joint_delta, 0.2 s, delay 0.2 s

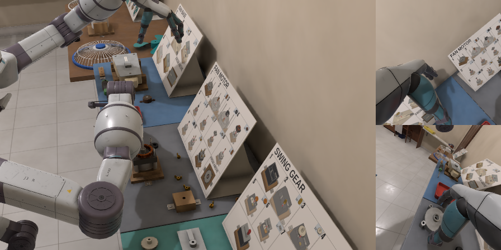R joints 110 19 -75 113 81 -68 -2, 557 207 44, 0 0 -100, -3 100 0, 91, tips 22 3 153, 33 114 155, 9 114 154. L joints 119 66 -47 108 75 -97 34, 709 397 321, 0 0 -100, -100 0 0, 119, tips 22 14 152, 30 -130 154, 6 -130 154. Torso joints 290. Camera 737 -1275 1004, 3 84 -54, 100 -5 -2

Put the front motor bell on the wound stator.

R489504484501486515496499t500500500i500500500m500499500 L499500500500500500500500
